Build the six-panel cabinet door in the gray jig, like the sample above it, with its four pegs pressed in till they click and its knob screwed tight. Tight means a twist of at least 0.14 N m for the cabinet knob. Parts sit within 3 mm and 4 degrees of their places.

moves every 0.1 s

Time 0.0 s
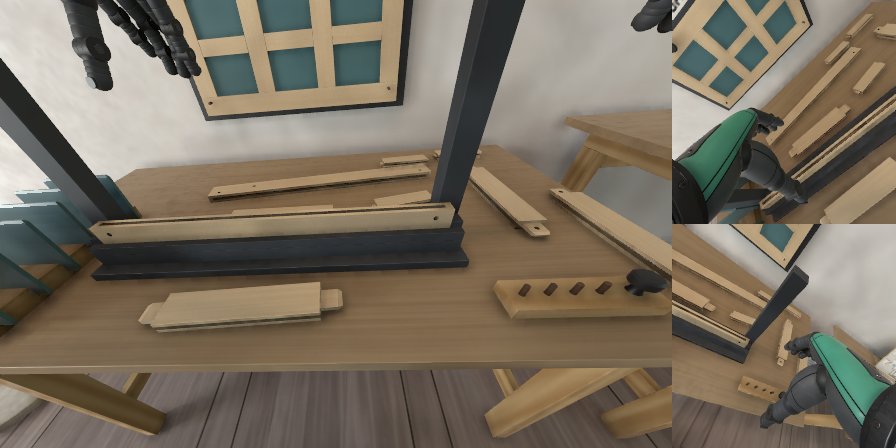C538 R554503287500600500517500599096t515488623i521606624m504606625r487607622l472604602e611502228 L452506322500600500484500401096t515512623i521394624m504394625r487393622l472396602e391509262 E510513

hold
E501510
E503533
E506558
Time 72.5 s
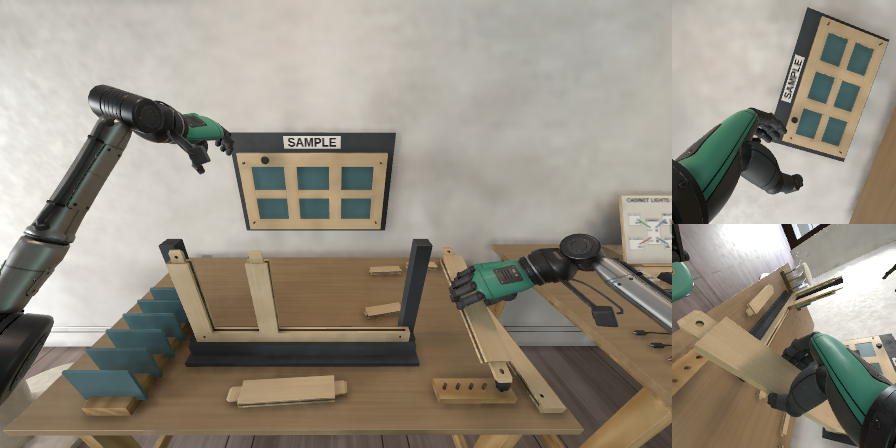C527 R582604348493590544400496492047t515514624i521576625m504576626r488578621l472572609e618576253 L427530391469572562449542425066t515494624i521412626m504413626r488412622l472411609e405562287 E500524

R505476487521500505500
R499474485524500504500e514492456
R489477484524500502500e504506460
R475484483523500499500
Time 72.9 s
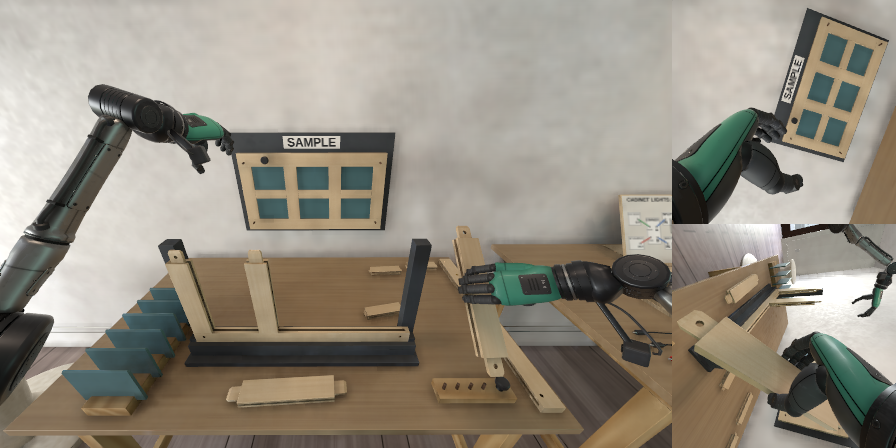C527 R579594343490569572401495490047t515514624i521576625m504576626r488578621l472572609e623574235 L427530391469572562449542425066t515494624i521412626m504413626r488412622l472411609e404562287 E500524

R464491484523501497500
R455499488520502495500
R451506492517503494500 L500500500
R453512499517503495500
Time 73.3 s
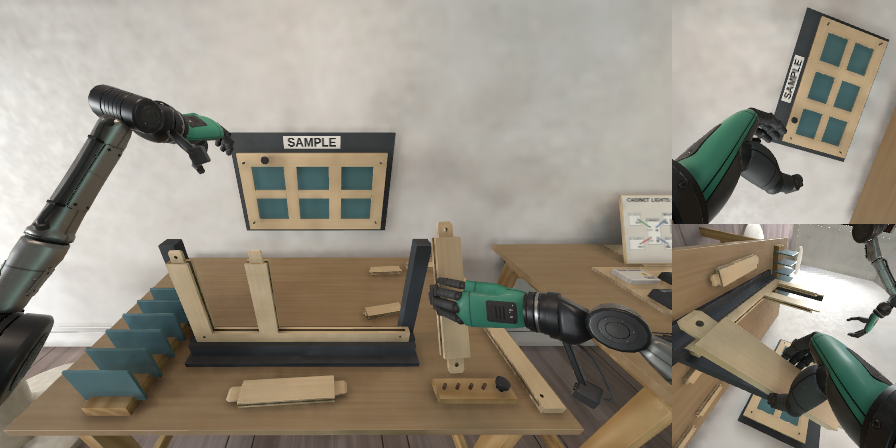C527 R559593339497545589400506494047t515514624i521576625m504576626r488578621l472572609e620582225 L427530391469572562449542425066t515494624i521412626m504413626r488412622l472411609e404562287 E500524

R460515506518503498500
R472518517521502502500
R481521525523501504500
R491519525518501504500
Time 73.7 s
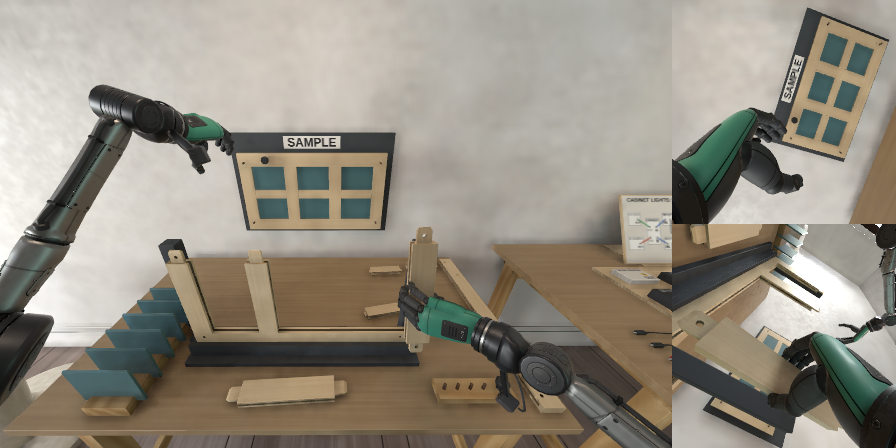C527 R548600347499515599400504498047t515514624i521576625m504576626r488578621l472572609e613592227 L427530391469572562449542425066t515494624i521412626m504413626r488412622l472411609e405562287 E500524

R499515521512501502500e489512510
R502512518509501502500e470532500
R499510517508500503500e461537500
R499510519507500502500e466528507
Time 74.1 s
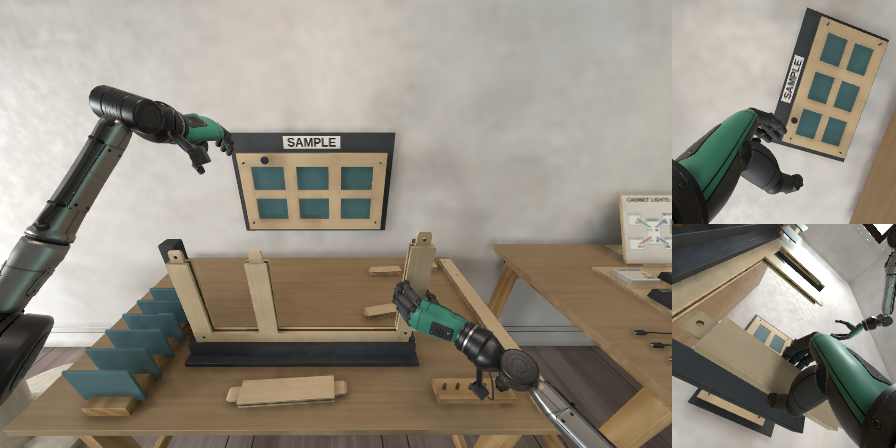C527 R548605355500502600400500500047t515514624i521576625m504576626r488578621l472572609e602603229 L427530391469572562449542425066t515494624i521412626m504413626r488412622l472411609e404562287 E500524

R499510520e475518512
R499508516e485510511
R499504509e493504508
R500502504e498501504
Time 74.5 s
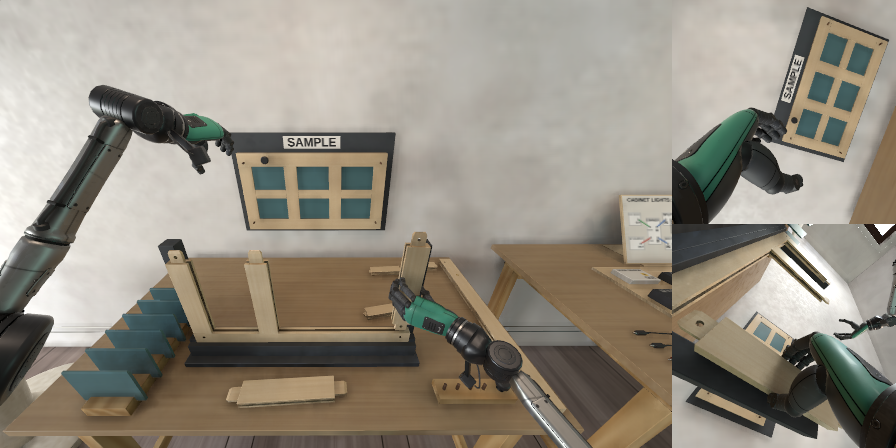C527 R548608361500500600400500500047t515514624i521576625m504576626r488578621l472572609e595608233 L427531391469572562449542425066t515494624i521412626m504413626r488412622l472411609e404562287 E500524

Re500500502
hold
hold
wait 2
R500499499501500500500
